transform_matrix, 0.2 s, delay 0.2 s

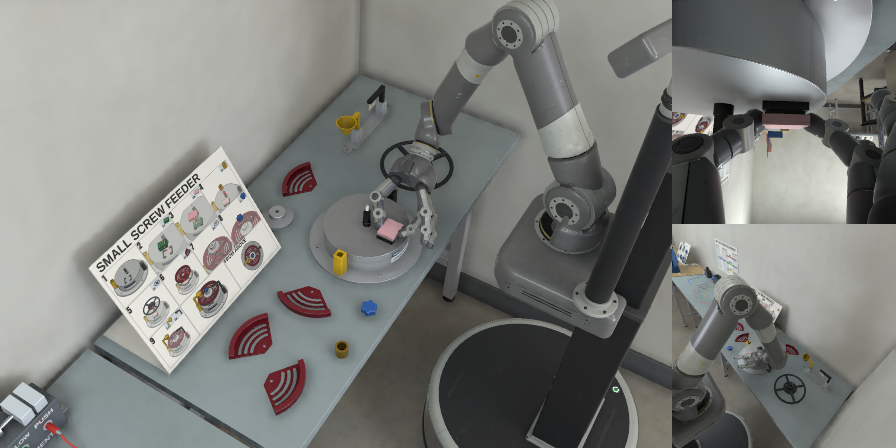R 426 139 83, -6 79 -61, -100 -6 2, 36, tips 0 -30 175, 30 94 176, 0 29 177, -30 95 176. Base. Camera -129 1231 1415, 37 -57 -74, -84 -55 0
matrix: 0.018 -0.998 -0.060 0.426 -0.606 -0.059 0.793 0.139 -0.795 0.022 -0.606 0.083; gripper: 0.036; thumb: 0.000 -0.030 0.175; index: 0.030 0.094 0.176; middle: 0.000 0.029 0.177; ring: -0.030 0.095 0.176
base: 0.000 0.000 0.000

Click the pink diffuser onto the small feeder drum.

matrix: 0.019 -0.998 -0.061 0.426 -0.608 -0.059 0.792 0.141 -0.794 0.022 -0.608 0.083; gripper: 0.021; thumb: 0.000 -0.008 0.167; middle: 0.000 -0.007 0.162
